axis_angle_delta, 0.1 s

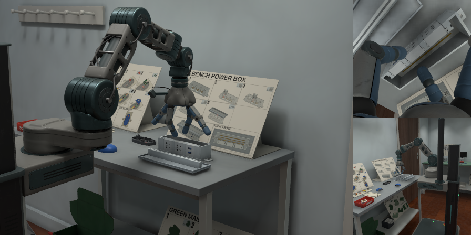R 528 -139 92, 1 -1 -100, 100 -8 1, 32, tips 0 -25 158, 124 0 139, 0 25 158, -123 0 138. Base. Camera -899 -1204 523, 78 59 -21, 60 -80 0

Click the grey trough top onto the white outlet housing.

position: -3.2 -0.7 1.0; rotation: 0.47 0.87 0.16 0.1; gripper: 3.2; thumb: 0.0 0.0 0.0; index: 0.0 0.0 0.0; middle: 0.0 0.1 0.0; ring: 0.0 0.0 0.0
base: 0.0 0.0 0.0
